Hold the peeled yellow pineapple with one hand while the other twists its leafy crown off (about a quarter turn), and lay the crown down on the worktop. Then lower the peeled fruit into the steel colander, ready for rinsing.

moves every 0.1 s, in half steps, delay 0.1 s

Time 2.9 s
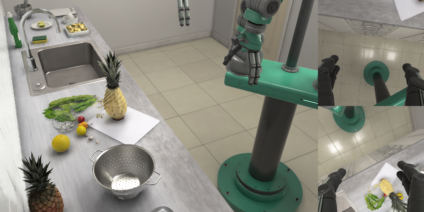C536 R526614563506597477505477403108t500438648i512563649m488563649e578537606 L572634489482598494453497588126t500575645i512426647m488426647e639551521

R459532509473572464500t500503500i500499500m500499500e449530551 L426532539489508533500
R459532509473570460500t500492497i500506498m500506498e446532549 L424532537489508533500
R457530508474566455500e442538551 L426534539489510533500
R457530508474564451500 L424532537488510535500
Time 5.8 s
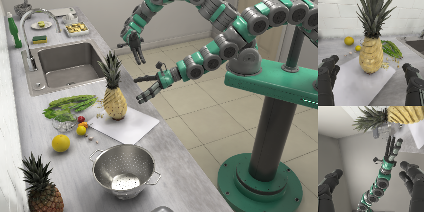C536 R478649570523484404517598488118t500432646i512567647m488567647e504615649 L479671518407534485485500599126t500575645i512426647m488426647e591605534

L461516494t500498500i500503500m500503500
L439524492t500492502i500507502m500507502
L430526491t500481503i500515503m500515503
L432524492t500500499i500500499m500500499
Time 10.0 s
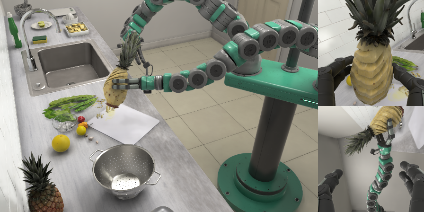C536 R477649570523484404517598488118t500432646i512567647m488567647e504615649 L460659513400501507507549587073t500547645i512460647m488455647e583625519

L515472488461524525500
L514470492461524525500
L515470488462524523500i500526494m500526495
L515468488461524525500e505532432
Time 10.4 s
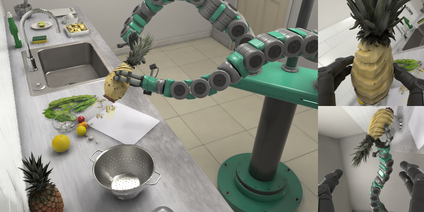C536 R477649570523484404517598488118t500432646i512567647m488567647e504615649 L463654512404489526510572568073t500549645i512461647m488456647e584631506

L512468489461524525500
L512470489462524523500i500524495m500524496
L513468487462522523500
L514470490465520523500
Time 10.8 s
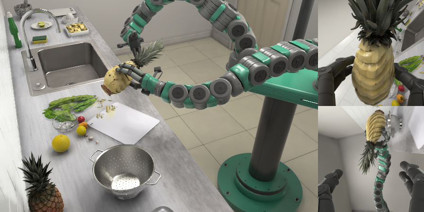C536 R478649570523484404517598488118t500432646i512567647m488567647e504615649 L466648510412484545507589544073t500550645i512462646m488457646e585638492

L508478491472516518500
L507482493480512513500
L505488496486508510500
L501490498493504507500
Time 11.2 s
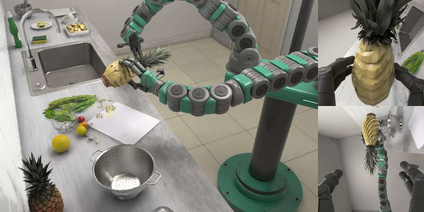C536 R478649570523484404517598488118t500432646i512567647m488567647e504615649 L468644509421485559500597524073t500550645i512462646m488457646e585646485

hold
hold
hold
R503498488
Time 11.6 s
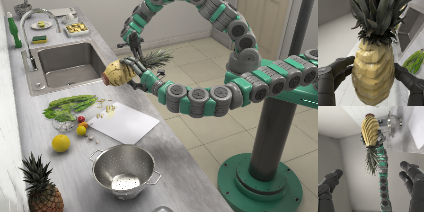C536 R477649570523484404517598488118t500432646i512567647m488567647e504615649 L469643509422485561498598521073t500550645i512462646m488457646e584649484

R504496472 L500496500499500502500
R508492446501498498500e491484461
R510490424e489482446
R513488411e492482438
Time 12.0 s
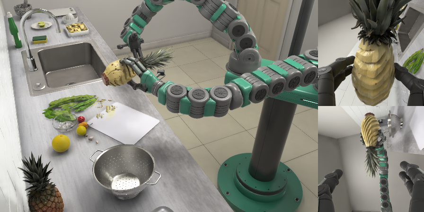C536 R478648564523484404517598488118t500432646i512567647m488567647e503614645 L469643509422485561497598521073t500550645i512462646m488457646e584649484

R513488409500500500500
R513488409500500500500 L500496500
R518488407
R523488411
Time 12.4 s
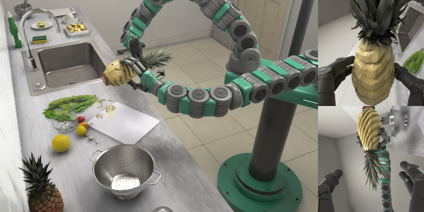C536 R481646545524484404517598488118t500432646i512567647m488567647e502611632 L469643509422485561497598521073t500550645i512462646m488457646e584649484

R524486416500500500500
R526484429
R525488445
R521492463
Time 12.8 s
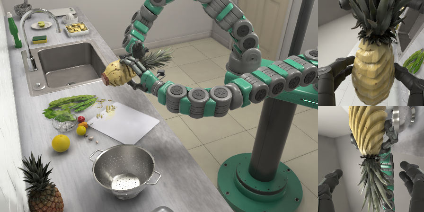C536 R486643528525484404518598488118t500432646i512567647m488567647e503608620 L469643509422485561497598521073t500550645i512462646m488457646e584649484

R512496477
hold
hold
hold
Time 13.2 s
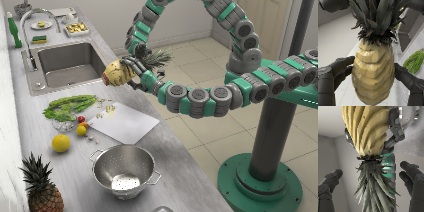C536 R489642522525484404518598488118t500432646i512567647m488567647e504606616 L469643509422485561497598521073t500550645i512462646m488457646e584649484

R502500501
hold
hold
Rt500507500i500495500m500495500
Rt500512500i500489500m500489500
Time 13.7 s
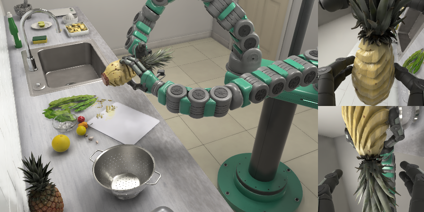C536 R489642523524484404518598488118t500432646i512567647m488567647e504606617 L469643509422485561497598521073t500550645i512462646m488457646e584649484

Rt500512500i500488500m500488500
Rt500508500i500489500m500489500
Rt500505500i500489500m500489500
Rt500504500i500488500m500488500
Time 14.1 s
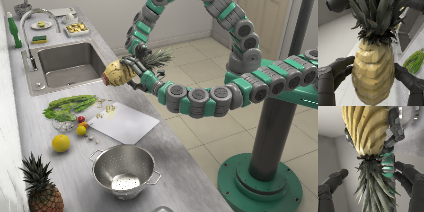C536 R489642523524484404518598488092t500445646i512554647m488554647e504606617 L469643509422485561497598521073t500550645i512462646m488457646e584649484

Rt500505500i500488500m500488500
Rt500507500i500488500m500488500
Rt500508500i500488500m500488500
Rt500509500i500488500m500488500
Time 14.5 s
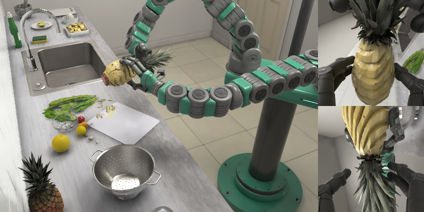C536 R489642523524484404518598488072t500451646i512540647m488540647e504606617 L469643509422485561497598521073t500550645i512462646m488457646e584649484

Rt500509500i500488500m500501500
Rt500509500i500488500
Rt500511500i500488500
Rt500512500i500500499
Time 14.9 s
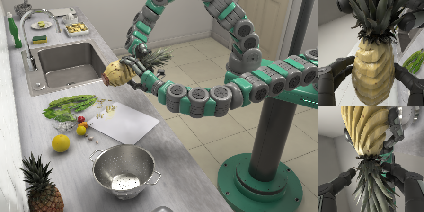C536 R489642523524484404518598488055t500461646i512528647m488539647e504606617 L469643509422485561498598521073t500550645i512462646m488457646e584649484

Rt500512500
Rt500505498i500492497m500495499
Rt500515495i500478494m500483497
Rt500526489i500468489m500473494
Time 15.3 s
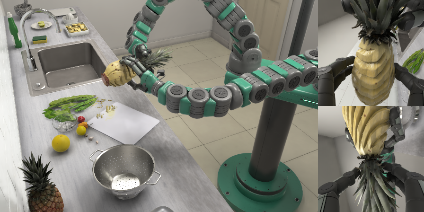C536 R489642523524484404518598488048t500469646i512528646m488539646e504606617 L469643509422485561498598521073t500550645i512462646m488457646e584649484

Rt500531488i500469489m500474494
Rt500532487i500470489m500475494
Rt500532487
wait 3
R500500500502498501500
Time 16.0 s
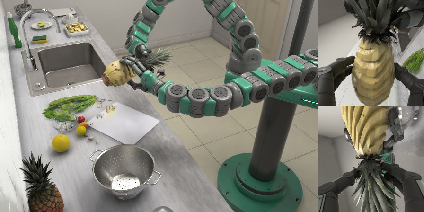C536 R489642523524485404518598489044t500469645i512525646m488535646e504606617 L469643509422485561498598521073t500550645i512462646m488457646e584649484

R500498500505498503500
R500498500514498509500
R500496500522498514500
R500496500530496519500
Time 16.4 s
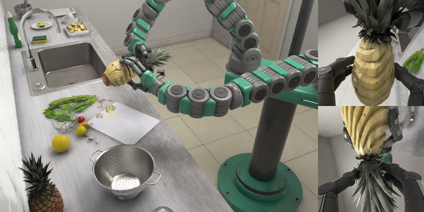C536 R489642523526492404514599496043t500470644i512525646m488535646e505603616 L469643509422485561497598521073t500550645i512462646m488457646e584649484

R500496500537496523500
R500496500542496527500t500528490i500468488m500474494
R500494500544496528500 Li500522496m500521497
R501494498546494529500e550408439
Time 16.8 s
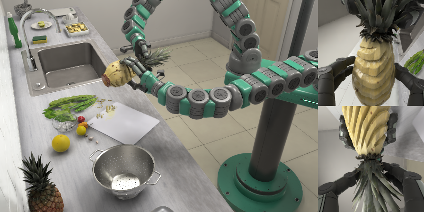C536 R489642523528519406499598520041t500473643i512526647m488536647e510589611 L469643509422483560496597523073t500551645i512463646m488458646e584650484

R501494498546494532500e555412431
R501496498546494529500e557420427
R501494498546496529500 L501496503
R501494498544496528500
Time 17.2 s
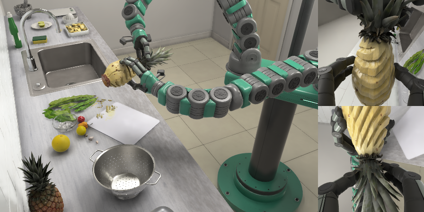C536 R489642523524551418480586548041t500472644i512525647m488535647e520573599 L469643509422484561497597523073t500551645i512462646m488458646e584650484

R502494497544496528500
R502494497542496527500
R502494497542496527500
R500496496542494527500
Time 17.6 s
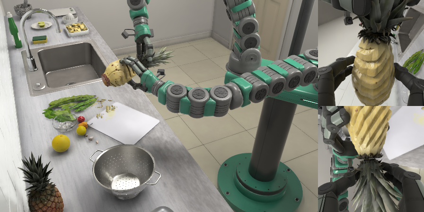C536 R489642523514577438464562569041t500472644i512525647m488535647e532562584 L469643509422485561498598522073t500550645i512462646m488458646e584649484

R503496495542494527500
R503496495542496527500 Lt500462493m500522497
R503496495542496527500
R503498495543496525500
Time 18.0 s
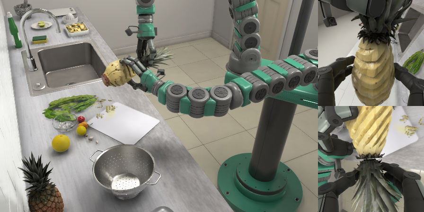C536 R489642523499593464453532582041t500472644i512525647m488534647e545558567 L469643509422485561498598522073t500550645i512462647m488457646e584649484

R503498495542496524500
R505498496541494526500
R507496497541494526500
R507496497539496525500
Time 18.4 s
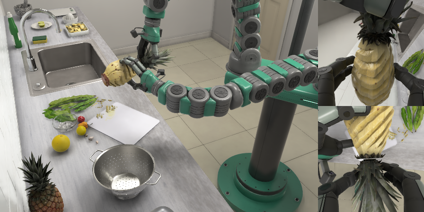C536 R489642523483598492447498585041t500471644i512525647m488534647e558561551 L469643509422485561498598522073t500550645i512462647m488457646e584649484

R506500499537496521500 L499498502498500503500
R506500499530496516500
R504498498519498512500
R502500501510500506500
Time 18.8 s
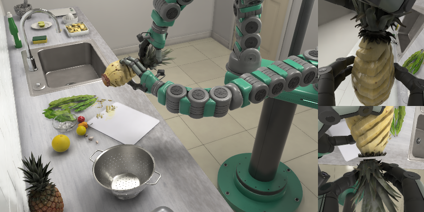C536 R490642523469594514447471580041t500471644i512524646m488534646e568568539 L469643509422485561498598521073t500550645i512462647m488457646e584649484

hold
hold
hold
R514498509
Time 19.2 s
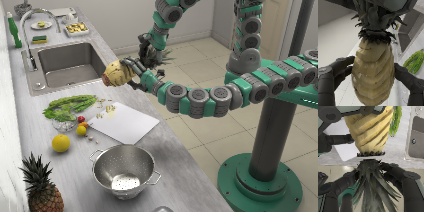C536 R490642523467593517448467579041t500471644i512524646m488534646e570570537 L469643509422485561497598521073t500550645i512462647m488457646e584650484

R521498520e529502499
R499512539498502496500
R461530554495504490500 L501496498
R429544560492506486500 L500496488504496500500
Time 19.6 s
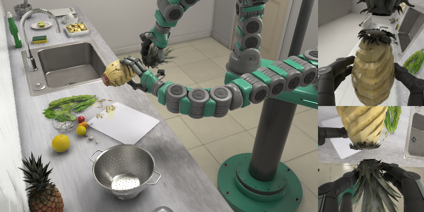C536 R490643529469594516448469580041t500471644i512524646m488534646e573570538 L469643509422485561497598521073t500550645i512462647m488457646e584650484

R413548559492508486500 L503498473513492499500
R408546556491508487500 L508500450525484494500
R405548554491508487500 L510504431536478492500
R408548553493508489500 L513500416540474492500
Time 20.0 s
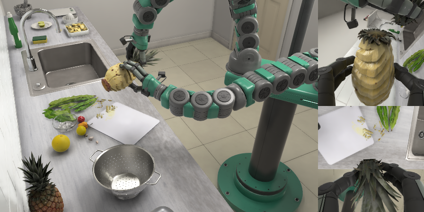C536 R473653540480597512450479584041t500471644i512524646m488534646e549571548 L470643501417480552498594534073t500550645i512462647m488457646e586647483

R408548548492508490500 L513504416540474492500
R416546544492506490500 L512500420539474491500
R422546541492506490500 L509498425538476493500
R427550541492506490500 L508500427538476493500
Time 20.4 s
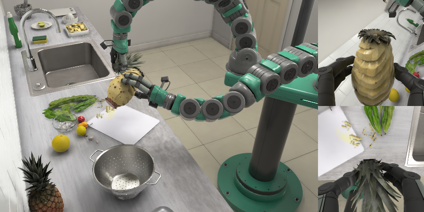C536 R457661549488599508453487587041t500471644i512524646m488534646e524578563 L472645485409474531496583556073t500550645i512462647m488457646e591639483

R422554541492506490500e400554558 L509496423539476494500
R426568539494506491500e404556544 L510498417543474492500
R442582532494506491500e421564531 L509498411543472492500
R461586525495506492500 L509500414544472490500
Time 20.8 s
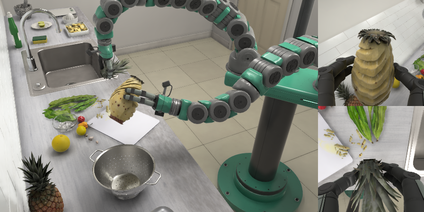C536 R440675558497600503456496590041t500471644i512524646m488534646e502590575 L474646466403475504487561578073t500550645i512462647m488457646e593634485

R481580512 L509496411546470491500
R494570501498500499500 L508492413546470491500
R500554500498500499500t500528490m500476492 L509494411545470493500
R500544500 L510494409545470493500
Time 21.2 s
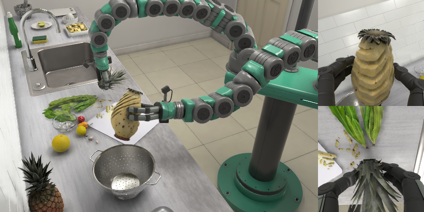C536 R436691560501600501458499591041t500471644i512524646m488534646e493602578 L477647447404486477473535590073t500549645i512462647m488457646e593628488

R502530501 L510496412545472493500i500524495m500524497
R502516501 L509494418541474491500
R500506500 L508496432536476492500
L505492447527482495500
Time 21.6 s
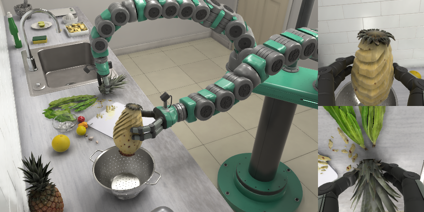C536 R436696561501600501458500591041t500471644i512524646m488533646e492605578 L479648428410502457457510590073t500548645i512461647m488456646e593623487

L501492468518488497500
L501496479510492499500
L500492493i500526494m500526496
hold
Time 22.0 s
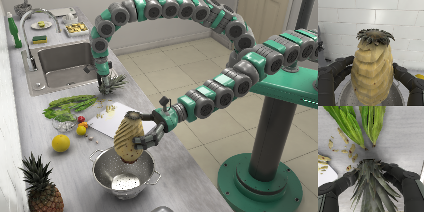C536 R436696561501600501458500591041t500471644i512524646m488533645e492605578 L480649422414510451450500587073t500548645i512460647m488456647e592622487

L500490500
L499492502500500500500
Rt500518495i500482494m500486497
Rt500503500i500497500m500497500
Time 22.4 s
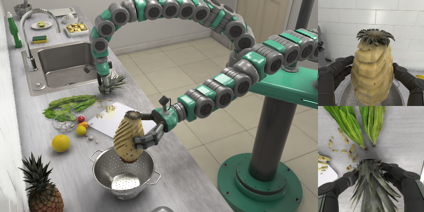C536 R436696561501600501458500591041t500470644i512524646m488533645e492605578 L480648422414510451450500587073t500548645i512460647m488456647e591622487

Rt500499500i500501500m500501500
Rt500499500i500501500m500501500
Rt500499500i500501500m500502500
Rt500498500i500502500m500502500
Rt500492501i500511500m500508501
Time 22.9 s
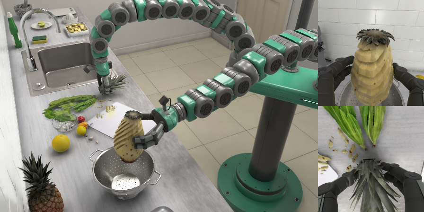C536 R436696561501600501458500591046t500468644i512526647m488535646e492605578 L480648422414510451450500587073t500548645i512460647m488456647e592622487

Rt500484501i500522500m500516501
Ri500521499m500516500
Rt500493500i500511499m500507500
Ri500502500m500499500
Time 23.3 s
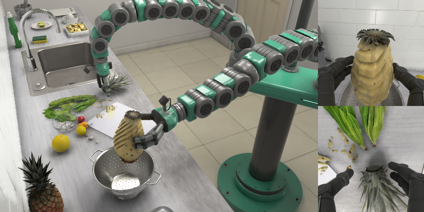C536 R436697561501600501458500591076t500454645i512545647m488549646e492605578 L480648422414510451450500587073t500548645i512460647m488456647e592622487

Rm500495500
R498494499m500495500 L500500500501500498500
R490482496i500499500 L497510498503500495500
R485462493 L490526496506500490500
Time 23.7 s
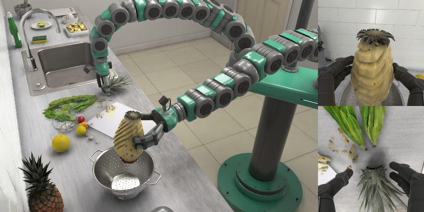C536 R436696560501600501458500591074t500454645i512545647m488546646e492605578 L479649422414511451450500587073t500548645i512460647m488456647e591622487

R482436491 L484550495510500485500
R487412494e495482511 L482566495512500481500
R507400504 L484570495512500481500
R525404513 L489570498510500485500
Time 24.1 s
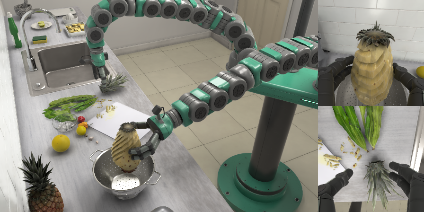C536 R433682559501600501458500591074t500454645i512545647m488545646e491603579 L476660420416524452450500587073t500548645i512460647m488456647e589628485

R534422517 L495558497
R534446514 L497556501502500497500
R525462509 L500536500
R516480508 L500526500
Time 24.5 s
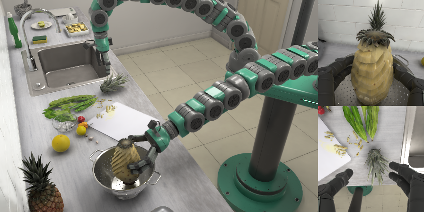C536 R440667562500600501458500591074t500454645i512545647m488545646e498589580 L475673420417530452450500587073t500548645i512460647m488456647e586638483

L499516502
L500508500
hold
L503502499
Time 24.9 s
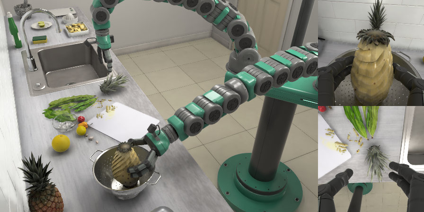C536 R441665563501600501458500591074t500454645i512545647m488545646e500587581 L475676420417530452450500587073t500548645i512460647m488456647e586641484

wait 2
L503506499t500478498i500516497m500516498
Lt500496500i500503500m500503500
Lt500501500i500499500m500499500
Lt500501500i500499500m500499500
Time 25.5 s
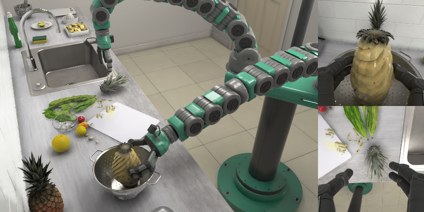C536 R441665563501600501458500591074t500454645i512545647m488545646e500587581 L475677420417530452450500587076t500549645i512459647m488454646e586641483

Lt500501500i500499500m500499500
Lt500501500i500498500m500499500
Lt500506500i500490500m500494500
Lt500511500i500483499m500488500
Lt500511500i500486499
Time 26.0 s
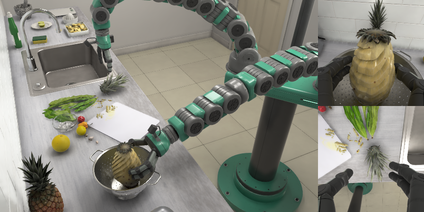C536 R441665563501600501458500591074t500454645i512545647m488545646e500587581 L475677420417530452450499587083t500553645i512455647m488451647e586641484

Lt500504501i500493500m500495500
Lt500498501i500499500
Lm500502500
L503498502t500497500
L512492507m500501500
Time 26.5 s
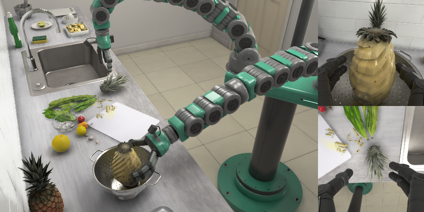C536 R441665563501600501458500591074t500454645i512545647m488545646e500587581 L475677420417530452450500587100t500559646i512442647m488442647e586641484

L524482515
L542472524
L554464531
L563456535
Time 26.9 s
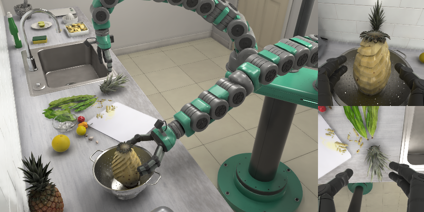C536 R441665563501600501458500591074t500454645i512545647m488545646e500587581 L481673424417529452450500587098t500558646i512443647m488443647e589631486

L567456540
L567454540
R501500498 L564452538
L552462533e551438513
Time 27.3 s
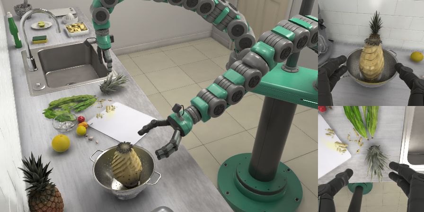C536 R441665563501600501458500591074t500454645i512545647m488545646e500587581 L495664432417529452450500587098t500558646i512443647m488443647e599612491

L543472525e542454508
L527476517e530468505
R500500500 L518490509e517482503
hold
